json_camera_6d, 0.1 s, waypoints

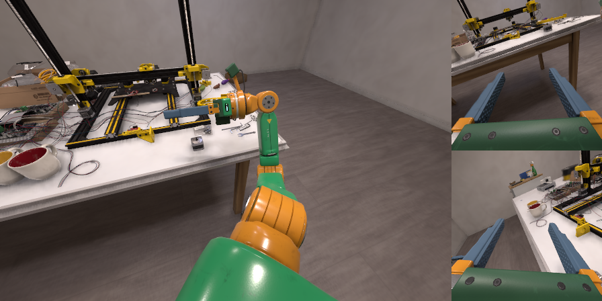R -126 -93 376, -99 13 -2, -6 -30 95, 80. L -236 305 205, -3 -59 81, 99 11 12, 80. Camera 393, 0 -73 -69
{"right": {"position": [-0.126, -0.093, 0.376], "rotation": [-0.116, -0.946, -0.303, -0.058, -0.298, 0.953], "gripper": 0.080}, "left": {"position": [-0.236, 0.305, 0.205], "rotation": [0.157, -0.803, -0.575, 0.987, 0.108, 0.119], "gripper": 0.080}}

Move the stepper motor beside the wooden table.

{"right": {"position": [-0.122, -0.088, 0.396], "rotation": [-0.252, -0.945, -0.208, 0.137, -0.247, 0.959], "gripper": 0.080}, "left": {"position": [-0.268, 0.309, 0.244], "rotation": [0.158, -0.801, -0.577, 0.987, 0.108, 0.121], "gripper": 0.080}}
